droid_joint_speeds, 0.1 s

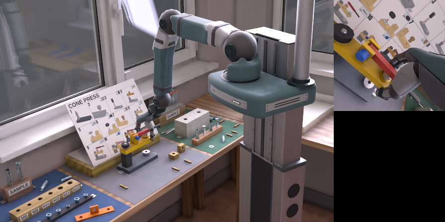R joints 76 76 97 -30 -7, 201 -514 114, -7 -2 -100, 33 -94 0, 55, tips 15 12 124, 24 82 126, 6 82 126. Torso joints 882. Base. Camera 1033 1265 1070, -43 -81 -39, -87 49 -5

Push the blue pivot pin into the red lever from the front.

[0.00, -0.28, 0.22, 0.06, 0.00, 0.43, 0.000, 0.000, 0.000, 0.000, 0.000, 0.000, 0.000, 0.000, 0.000, 0.000, 0.000, 0.000, 0.00]
